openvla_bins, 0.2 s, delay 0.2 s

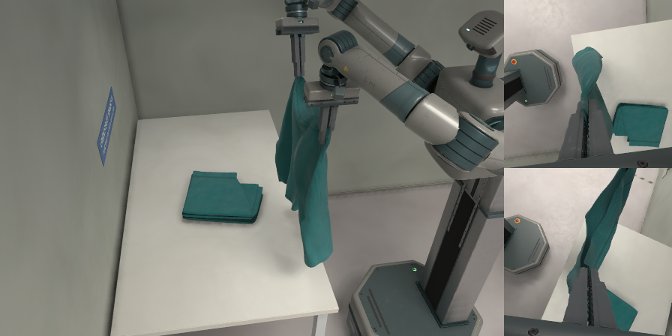R 150 -302 1386, 7 97 21, -92 14 -36, 3. L 194 -80 1169, -1 74 67, -99 9 -11, 4. Base. Camera 2007, -1 -80 -60

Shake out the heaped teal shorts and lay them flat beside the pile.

128 128 128 128 128 128 7 128 128 128 128 128 128 9 128 128 128
